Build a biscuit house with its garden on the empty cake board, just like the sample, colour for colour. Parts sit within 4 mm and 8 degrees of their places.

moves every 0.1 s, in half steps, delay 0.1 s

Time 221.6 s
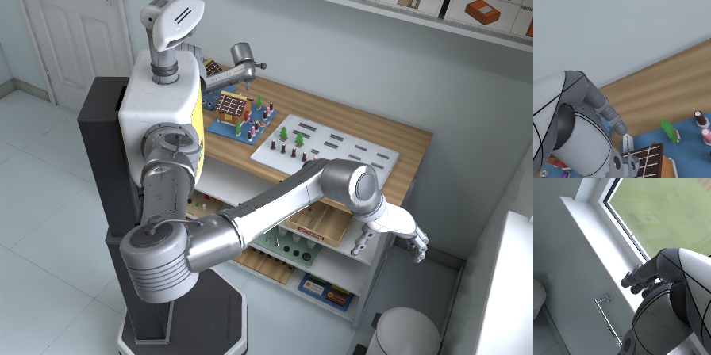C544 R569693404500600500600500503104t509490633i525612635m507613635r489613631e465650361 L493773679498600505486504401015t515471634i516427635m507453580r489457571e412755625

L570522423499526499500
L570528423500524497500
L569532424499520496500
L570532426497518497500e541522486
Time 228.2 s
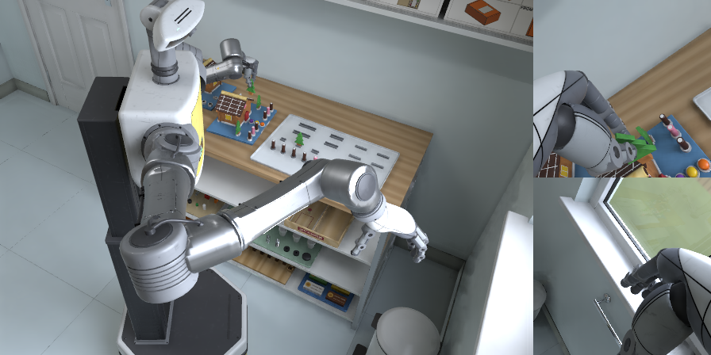C544 R569693404500600500600500503104t509490633i525612635m507613635r489613631e465650361 L491763671504600506454507411000t517458634i518440635m507452568r489454561e399749625

L413500565501498499500e430464475
L413500565
L410500565
L410502565503498500500
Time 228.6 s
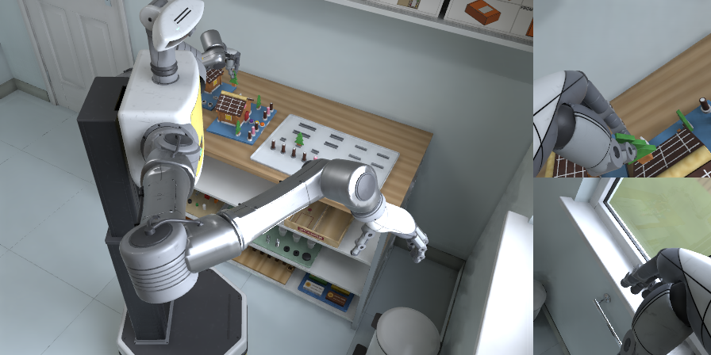C544 R569693404500600500600500503104t509490633i525612635m507613635r489613631e465650361 L472763685505600506455507411000t517458634i518440635m507452568r489454561e385741621

L410504565504498499500
L413506565
L413506565
L413506565
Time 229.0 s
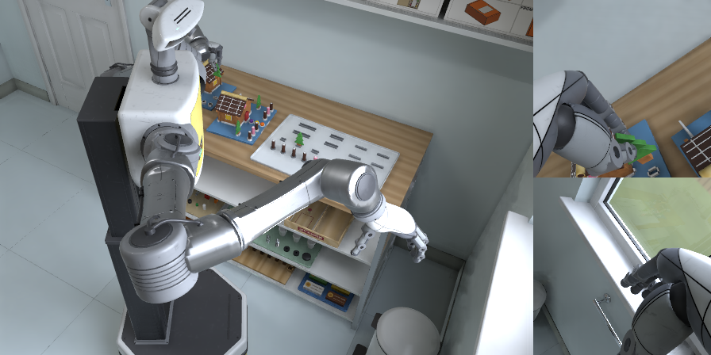C544 R569693404500600500600500503104t509490633i525612635m507613635r489613631e465650361 L453764700505600507455509411000t517458634i518440635m507452568r489454561e375734616

L413504565501498499500e490496490
L412504564503498497500e496502493
L412506564e493490501
L413508565e505500509
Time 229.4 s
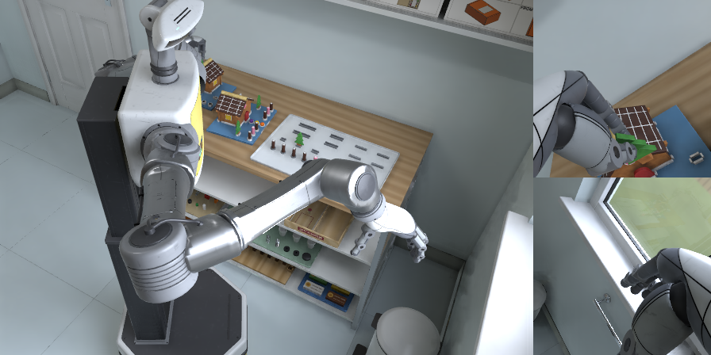C544 R569693404500600500600500503104t509490633i525612635m507613635r489613631e465650361 L434765714506599508456510411000t517458634i518440635m507452568r489454561e372730615

L413512565e511500515
L416522562503498500500e508492517
L422536560e509490522
L430556552e516500523
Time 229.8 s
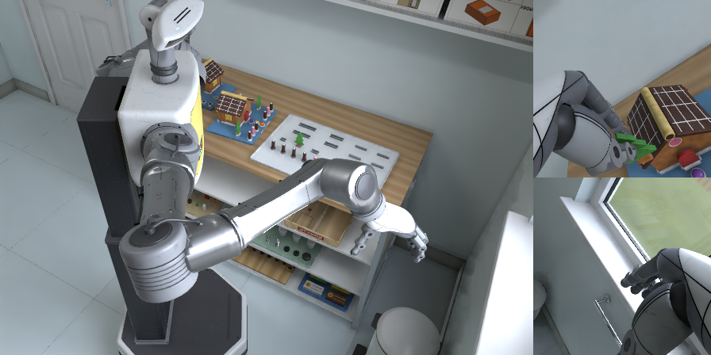C544 R569692404500600500600500503104t509490633i525612635m507613635r489613631e465650361 L416769728507599508457511411000t517458634i518440635m507452568r489454561e373728618

L442572543503500500500
L459582530
L483580514
L497566503
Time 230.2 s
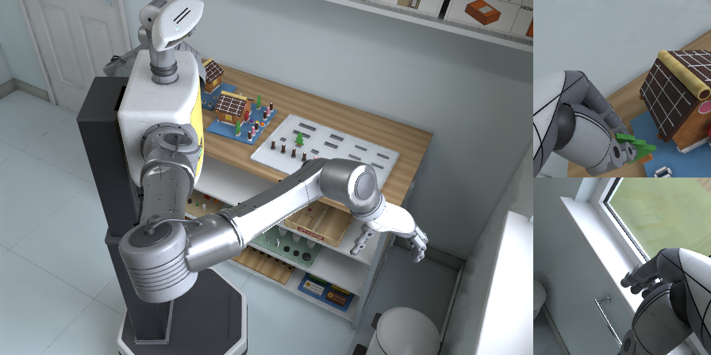C544 R569692404500600500600500503104t509490633i525612635m507613635r489613631e465650361 L405785737508599509457512411000t517458634i518440635m507452568r489454561e377729624

L501544499
L500522497
L500508497
hold
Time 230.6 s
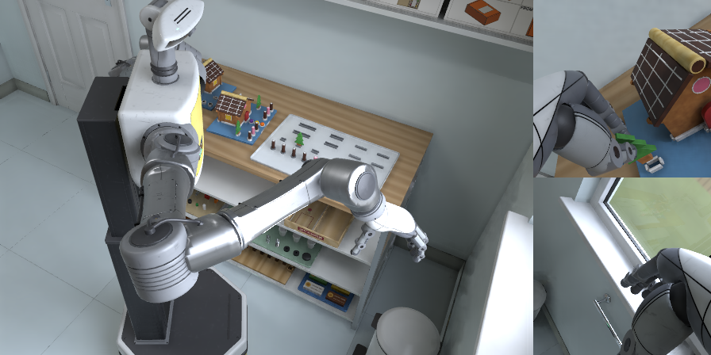C544 R569693404500600500600500503104t509490633i525612635m507613635r489613631e465650361 L404793737507599510457512411000t517458634i518440635m507452568r489454561e381733624

hold
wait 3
L501498499
hold
hold
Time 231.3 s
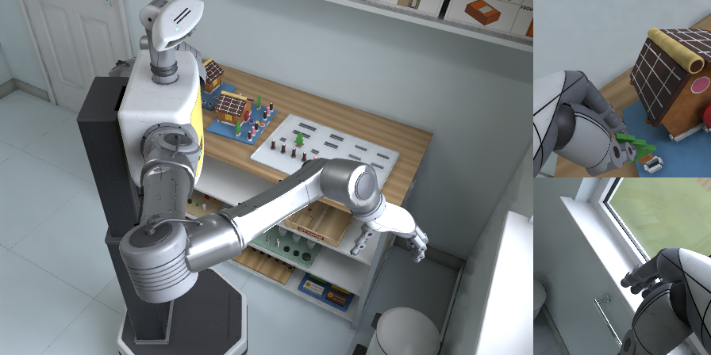C544 R569693404500600500600500503104t509490633i525612635m507613635r489613631e465650361 L405793737507599510457512411000t517458634i518440635m507452568r489454561e381733624

hold
L499512499499500501500
L499522499
L500520500499500501500
L500514500
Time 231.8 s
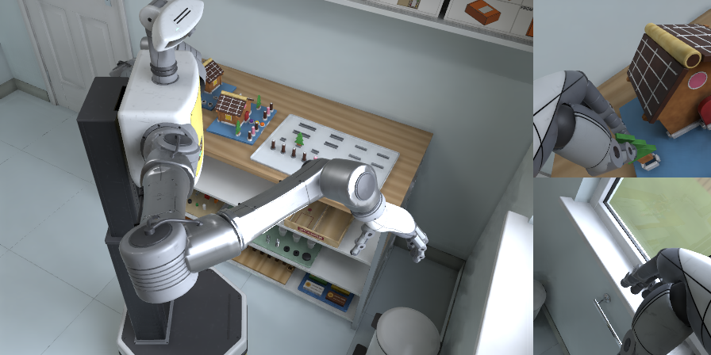C544 R569693404500600500600500503104t509490633i525612635m507613635r489613631e465650361 L405796736507599509457511411000t517458634i518440635m507452568r489454561e382734625

L500506500
L499502499
hold
hold
L499504499t501494498i501506498
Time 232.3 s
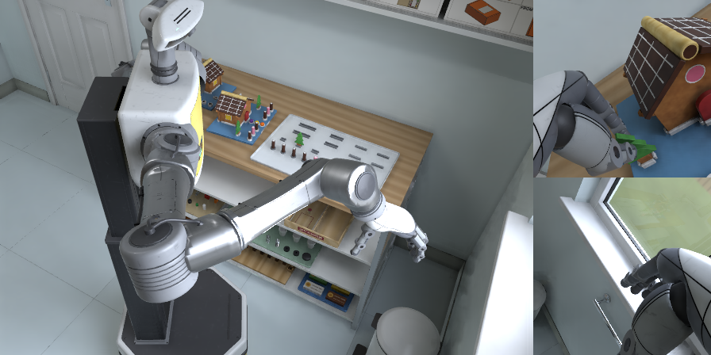C544 R569693404500600500600500503104t509490633i525612635m507613635r489613631e465650361 L405798736506599508456510411000t517458634i518440635m507452568r489454561e383735625

L499508499t500499500i500501500
Lt500501500i500499500
hold
Lt500501500i500499500
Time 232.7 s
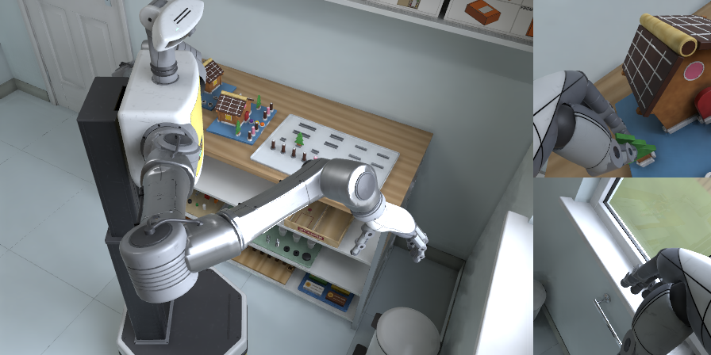C544 R569693404500600500600500503104t509490633i525612635m507613635r489613631e465650361 L405799736506599508456510411000t517460634i518439636m507452568r489454561e383735625

Lt500501500i500499500
Lt499505500i499495500m500500501r500500501
Lt499509500i499491500m500499504r500502505
Lt499510500i499491500m500500505r500502507
Li499494500m499501508r500502507
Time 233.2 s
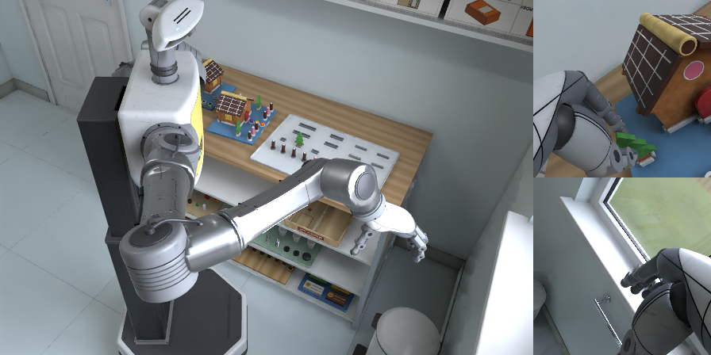C544 R569693404500600500600500503104t509490633i525612635m507613635r489613631e465650361 L405799736506599508456510411006t516465634i517433636m507451570r489455563e383735625

Lr500500505
Lm500500503r500500503
L500494500m500500502r500500502
L500478500m500500502
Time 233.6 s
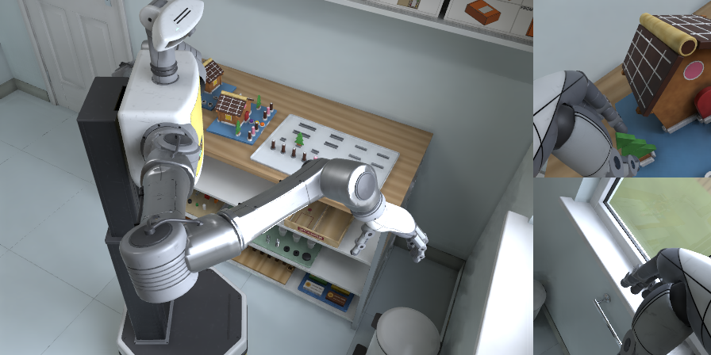C544 R569693404500600500600500503104t509490633i525612635m507613635r489613631e465650361 L405799736506599508456510411015t515471634i517427636m507452577r489456570e383735625

L500454497
L504426493m500500502
L515410486
L539418469
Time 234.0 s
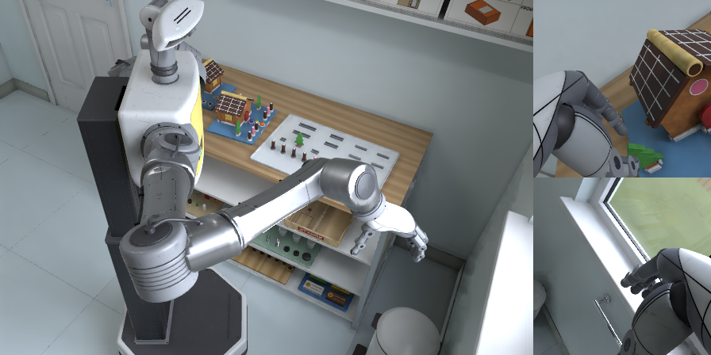C544 R569692404500600500600500503104t509490633i525612635m507613635r489613631e465650361 L405790736506599509457510410015t515471634i517427636m507453579r489457571e380732624

L564436451
L580456442e491518470
L585472439497502500500e502526473
L588486436
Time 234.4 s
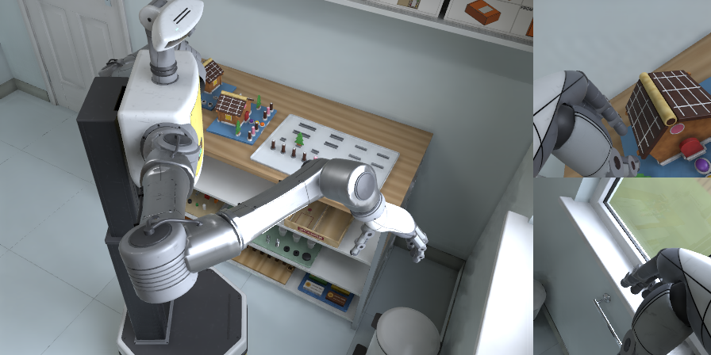C544 R569692404500600500600500503104t509490633i525612635m507613635r489613631e465650361 L417775727505599509457511410015t515471634i517427636m507453580r489457571e374731618

L588494434
L588500434
L591500434497502500500
L591500434
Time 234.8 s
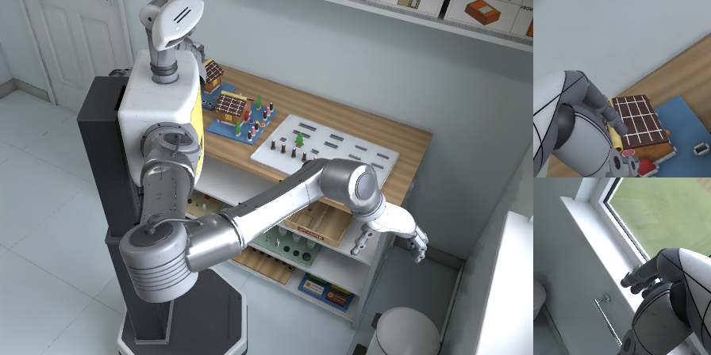C544 R569693404500600500600500503104t509490633i525612635m507613635r489613631e465650361 L436773713505600508456510411015t515471634i517427636m507453580r489457571e377739612

L588500434
L590500435
L588500434497502500500
L587500435
